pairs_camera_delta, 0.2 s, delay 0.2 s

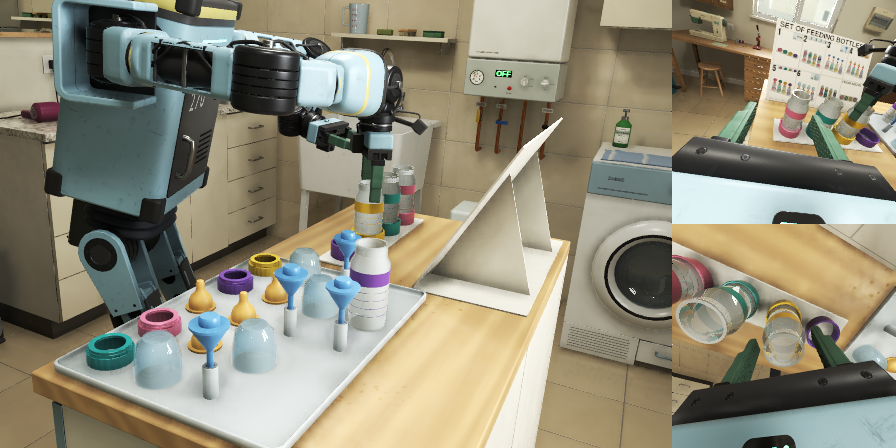R 68 -65 1191, -6 95 30, 15 31 -94, 72. L 61 -189 1427, 83 36 -42, -52 24 -82, 74. Base. Camera 416, 5 -95 -31

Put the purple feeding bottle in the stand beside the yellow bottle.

R: position x=+2 y=-34 z=-54 rotation rx=+0.0 ry=+0.0 rz=+0.1 | L: position x=+0 y=+0 z=+0 | base forward=+0 left=+0 turn_left=+0.0
